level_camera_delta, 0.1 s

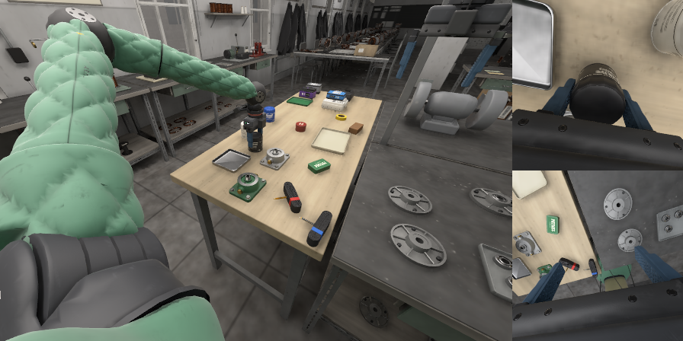R 393 101 468, 0 100 0, 79 0 -62, 110. L -6 437 774, 0 100 -1, 55 1 84, 68. Base. Camera 483, 0 62 79, 100 0 0

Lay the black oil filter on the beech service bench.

R500500500 L500505500500500500490 B500500500
